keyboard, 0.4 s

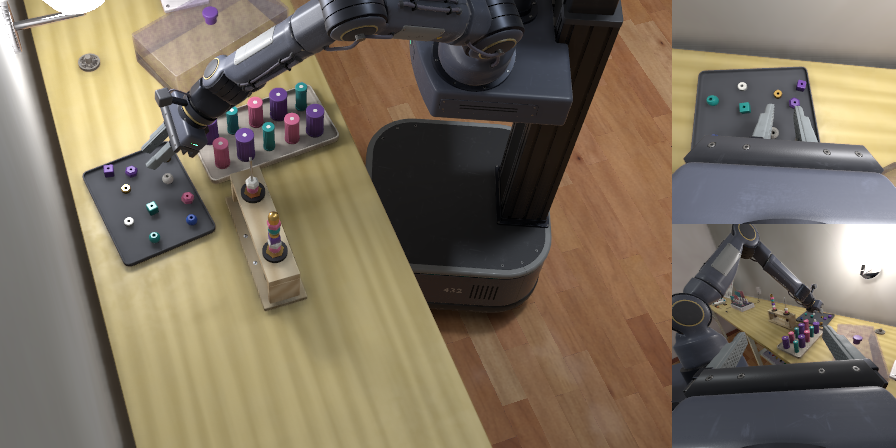R 115 1237 1527, -39 10 -92, -92 6 39, 110. L -294 1461 1083, -66 72 -21, -32 -1 95, 28. Base. Camera 1537, 3 84 54, 100 -3 0

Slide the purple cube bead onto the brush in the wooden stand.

L> a44 f15 w12 k1 e6 j3
